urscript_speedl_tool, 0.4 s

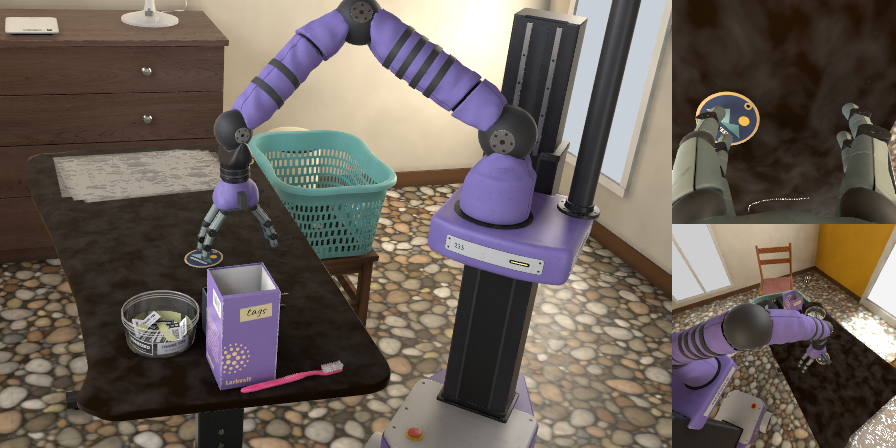R -140 799 1528, 6 100 2, 92 -6 40, 126, tips 18 -74 147, 18 74 147, -18 74 147, -18 -74 147. Camera 824, 4 43 90, 100 -8 0

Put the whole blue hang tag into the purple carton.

speedl(in_tool([0.005, 0.018, 0.027, 0.00, 0.00, 0.00]), a=5)
rq_move(0)
set_thumb([0.000, 0.000, 0.000])
set_index([0.000, 0.000, 0.000])
set_middle([0.000, 0.000, 0.000])
set_ring([0.000, 0.000, 0.000])
